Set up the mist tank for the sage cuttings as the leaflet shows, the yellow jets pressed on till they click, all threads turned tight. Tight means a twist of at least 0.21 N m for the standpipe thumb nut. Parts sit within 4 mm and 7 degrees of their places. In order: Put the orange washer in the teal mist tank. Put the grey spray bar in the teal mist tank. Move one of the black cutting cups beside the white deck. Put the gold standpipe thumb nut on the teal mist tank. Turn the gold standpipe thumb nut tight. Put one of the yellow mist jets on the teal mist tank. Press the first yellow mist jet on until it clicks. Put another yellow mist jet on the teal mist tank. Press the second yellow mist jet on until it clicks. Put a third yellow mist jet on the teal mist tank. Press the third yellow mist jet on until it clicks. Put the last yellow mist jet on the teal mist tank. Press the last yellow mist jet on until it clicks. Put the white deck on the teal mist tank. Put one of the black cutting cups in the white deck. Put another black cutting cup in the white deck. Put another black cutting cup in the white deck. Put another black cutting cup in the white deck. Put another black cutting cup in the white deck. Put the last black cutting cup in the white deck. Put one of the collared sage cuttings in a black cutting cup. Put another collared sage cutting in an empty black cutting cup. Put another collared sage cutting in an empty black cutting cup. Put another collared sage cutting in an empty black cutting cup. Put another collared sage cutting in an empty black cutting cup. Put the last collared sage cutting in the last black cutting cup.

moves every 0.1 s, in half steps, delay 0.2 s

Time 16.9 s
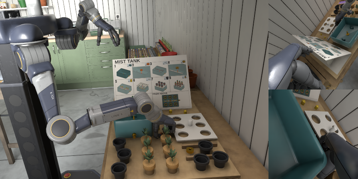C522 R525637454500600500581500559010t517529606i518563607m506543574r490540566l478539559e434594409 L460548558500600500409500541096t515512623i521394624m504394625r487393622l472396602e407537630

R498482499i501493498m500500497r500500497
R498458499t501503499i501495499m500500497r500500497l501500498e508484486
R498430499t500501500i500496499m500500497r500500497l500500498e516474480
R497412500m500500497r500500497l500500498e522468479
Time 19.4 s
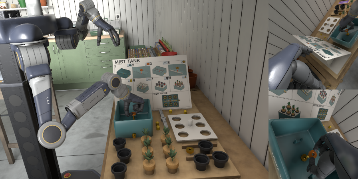C522 R494622478500600500581500559009t517530606i518563608m506545565r490543557l479542552e423600411 L461548558500600500409500541096t515512623i521394624m504394625r487393622l472396602e407537630

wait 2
R497516500500502500500
R497532500
R497544500500502500500
R498546499
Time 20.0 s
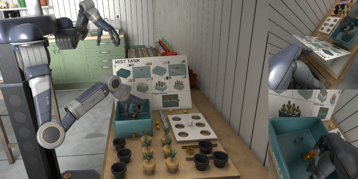C522 R494624478500600500581500558009t517530606i518563608m506545565r490543557l479542552e422601412 L461548558500600500409500541096t515512623i521394624m504394625r487393622l472396602e407537630

R498536499
R498522499
hold
hold
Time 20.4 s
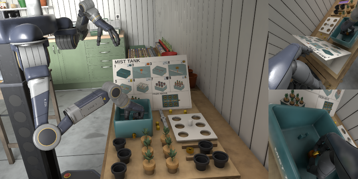C522 R494633478500600500582500558009t517530606i518563608m506545565r490543557l479542552e417604415 L460548558500600500409500541096t515512623i521394624m504394625r487393622l472396602e407537630

hold
R498500499i500498499
R498502499t500500501i500499500
Rt500498500i500501500
Rt500497500i500503500
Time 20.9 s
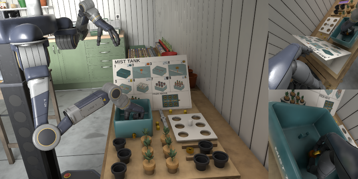C522 R494633478500600500582500558009t517530606i518563608m506545565r490543557l479542552e416604415 L460548558500600500409500541096t515512623i521394624m504394625r487393622l472396602e407537630

Rt500495501i500504500
R497496500t499494500i499506500m500499502r500500502l500499502
R497478500t499496500m500499505r500498504l500498503
R498456499t500499499m500500506r500500504l501498503
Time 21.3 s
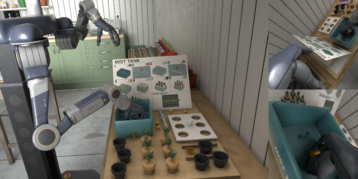C522 R494634478500600500582500558014t517527607i518566608m506545565r490543557l479542552e416604415 L460548558500600500409500541096t515512623i521394624m504394625r487393622l472396602e407537630

R498430499m500500506r500498505l501498503e541480481
R498410499m500500504r500499505l501499503e556470475
R498408499m500500503r500498503l500500502e560466479
R497418500r500500502l500500502e557468484
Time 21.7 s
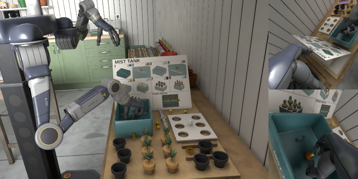C522 R494624478500600500582500558019t517523606i517571608m506544571r490541562l479539556e421602413 L460548558500600500409500541096t515512623i521394624m504394625r487393622l472396602e407537630

R497446500e539476490
R497472500l500500502e519488495
R498488499e507496498
Re503498500
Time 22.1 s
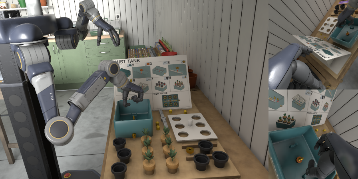C522 R494608478500600500582500558019t517523606i517571608m506544574r490540566l479539558e432595409 L461548558500600500409500541096t515512623i521394624m504394625r487393622l472396602e407537630

hold
hold
Rt500499501i500501502m500500501
Rt501494509i500508511m499501512
Rt502482517i501521517m498511533
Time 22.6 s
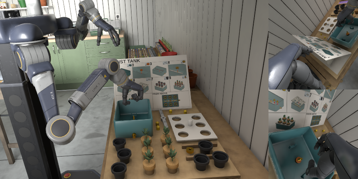C522 R494606478500600500582500558019t517523606i517571608m506544574r490540566l479539560e433595409 L460548558500600500409500541096t515512623i521394624m504394625r487393622l472396602e407537630

Rt499471515i503529512m499541546
Rt500472507i506524504m501555536
Rt498484501i506512500m502548516
Rt498493499i504504500m502527502
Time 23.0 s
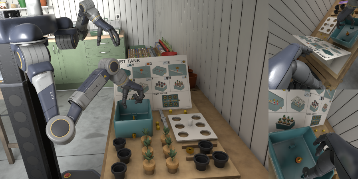C522 R494606478500600500582500558068t517500624i519598625m504568618r490540566l479539560e433595409 L460548558500600500409500541096t515512623i521394624m504394625r487393622l472396602e407537630

Ri502501500
hold
R500494500t500508501i500490501m500490500
R506484502500504500500t500511501i500488501m500488500
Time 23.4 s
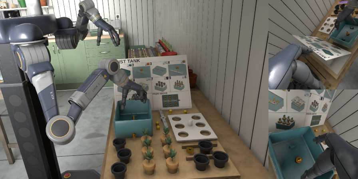C522 R494606478500600500582500558096t515488623i524606624m507606625r490540566l479539560e433595409 L460548558500600500409500541096t515512623i521394624m504394625r487393622l472396602e407537630

R515482507498508499500t500513501i500487500m500488500
R523490513497512497500t500512500i500489500m500488500
R527498517497514497500t499512500i500488500m500488500
R531502519496516499500t500512500i500488500m500488500
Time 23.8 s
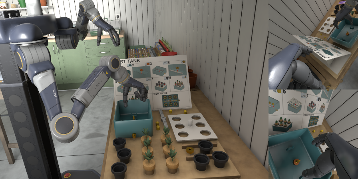C522 R497604480500600499584500554077t516501625i524591625m507593625r490540566l479539560e437593410 L460548558500600500409500541096t515512623i521394624m504394625r487393622l472396602e407537630

R532502518496516499500t500511500i500488500m500488500
R532502518497516497500t500510500i500488500m500488500
R532502518497516497500t500509500i500488500m500488500
R532502518497516497500t500509500i500494500m500495500
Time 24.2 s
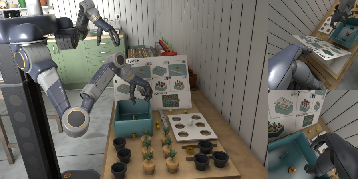C522 R504604484500600496590501544046t515515625i524576626m507577625r490540566l479539560e445590414 L461548558500600500409500541096t515512623i521394624m504394625r487393622l472396602e407537630

R533502516497514497500t500503500i500496500m500495500e533482519
R533500516497514497500t500504500
R530502517497516497500t500502499i500498499m500498499
R530502517497516497500t500508498i500496499m500497499r500500499l500501499
